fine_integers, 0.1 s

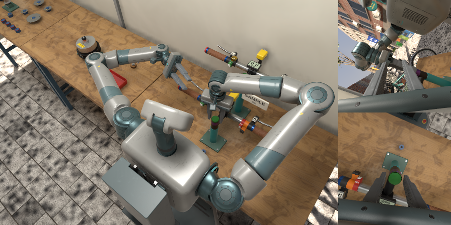R 392 18 228, 0 -1 -100, -21 98 0, 46. L 411 200 337, -39 -92 2, -48 18 -86, 40. Base. Camera -214 -328 1279, 39 42 -82, 64 -77 -9
39161,1784,22803,3343,-31200,76,4625,41109,19985,33652,1223,-18296,16780,4037,0,0,0

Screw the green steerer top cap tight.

39154,1837,22824,7119,-30554,94,4625,41090,20006,33687,1219,-18310,16771,4037,15,10,1
